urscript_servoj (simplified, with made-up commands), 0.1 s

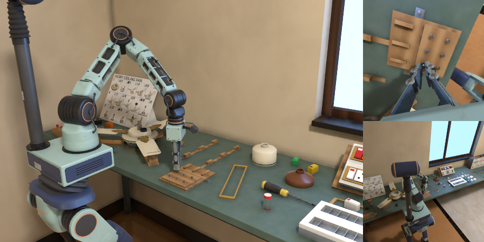R joints -17 48 -67 128 63 50 -33, 321 -229 52, 0 0 -100, -86 -51 0, 10. Torso joints 319. Base. Camera -651 -1167 689, 69 65 -31, 67 -74 -3
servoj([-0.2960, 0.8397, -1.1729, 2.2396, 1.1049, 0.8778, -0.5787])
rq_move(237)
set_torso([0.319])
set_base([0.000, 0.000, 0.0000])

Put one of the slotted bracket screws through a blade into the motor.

servoj([-0.3135, 0.8233, -1.2001, 2.2367, 1.0729, 0.8933, -0.5562])
rq_move(242)
